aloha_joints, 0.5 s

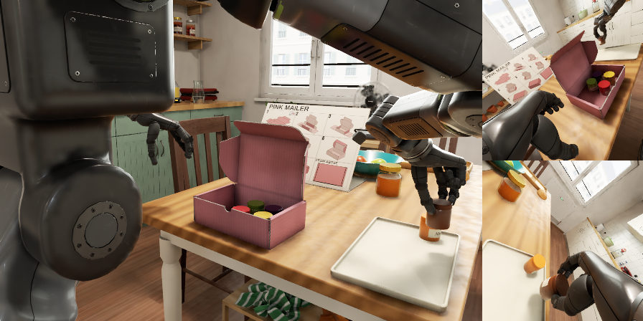R joints 55 49 -74 88 17 -70 72, 565 -366 116, 9 -27 -96, 91 -37 19, 38, tips 15 19 124, 24 71 125, 6 72 125, -10 41 57, -22 41 52. L joints 23 73 -44 118 73 -34 7, 390 242 153, 0 -25 -97, -84 52 -14, 76, tips 15 -1 124, 21 -92 125, 4 -92 125, -13 -93 122, -28 -94 107. Torso joints 352. Base. Camera -218 -454 353, 78 59 -22, 61 -79 1
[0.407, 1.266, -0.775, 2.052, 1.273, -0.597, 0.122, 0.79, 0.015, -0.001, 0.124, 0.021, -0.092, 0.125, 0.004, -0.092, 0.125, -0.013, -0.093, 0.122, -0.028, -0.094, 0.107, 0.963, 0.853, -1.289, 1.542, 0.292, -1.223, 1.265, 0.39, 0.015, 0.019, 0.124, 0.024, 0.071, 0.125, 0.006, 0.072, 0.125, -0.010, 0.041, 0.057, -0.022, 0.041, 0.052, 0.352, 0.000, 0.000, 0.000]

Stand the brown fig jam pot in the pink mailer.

[0.406, 1.267, -0.775, 2.052, 1.272, -0.597, 0.122, 0.79, 0.016, -0.001, 0.124, 0.021, -0.092, 0.125, 0.004, -0.092, 0.125, -0.013, -0.093, 0.122, -0.028, -0.095, 0.107, 0.977, 0.862, -1.279, 1.561, 0.310, -1.243, 1.247, 0.24, 0.015, 0.032, 0.122, 0.023, 0.066, 0.124, 0.006, 0.066, 0.124, -0.010, 0.044, 0.055, -0.022, 0.042, 0.051, 0.352, 0.000, 0.000, 0.000]
